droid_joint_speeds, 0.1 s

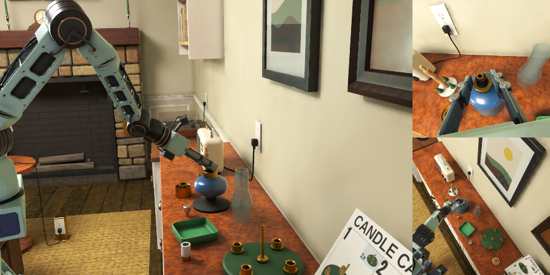R joints 30 38 40 122 26 -31 136, 655 45 152, 80 6 -59, 9 -100 2, 44. Torso joints 377. Camera 145 -1065 542, 40 88 -24, 91 -42 -3

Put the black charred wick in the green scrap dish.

[0.00, 0.00, 0.00, 0.00, 0.00, 0.00, 0.00, 0.90, 0.000]
